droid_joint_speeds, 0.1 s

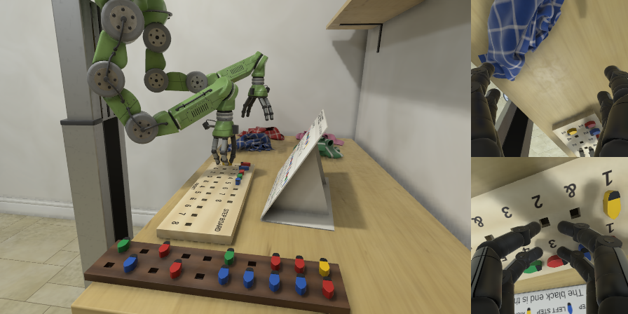R joints -23 -20 39 99 108 162 66, 375 -71 76, 0 1 -100, 43 90 1, 19, tips 18 -18 147, 18 18 146, -18 17 146, -18 -17 147. L joints 15 -4 80 39 117 152 -121, 520 312 188, 0 0 -100, 73 -68 0, 126, tips 18 74 147, 18 -74 147, -18 -74 147, -18 74 147. Torso joints 715. Base. Camera 406 -1120 379, 1 96 -27, 100 0 1

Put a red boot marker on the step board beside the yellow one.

[0.88, -0.39, 0.06, 0.33, 0.03, -0.01, -0.22, 0.85, 0.000, 0.000, 0.000, 0.000, 0.000, 0.000, 0.000, 0.000, 0.000, 0.000, 0.000, 0.000, 0.00, 0.01, -0.01, 0.00, 0.00, 0.00, 0.00, 0.00, 0.000, 0.000, 0.000, 0.000, 0.000, 0.000, 0.000, 0.000, 0.000, 0.000, 0.000, 0.000, 0.000, 0.000, 0.000, 0.00]
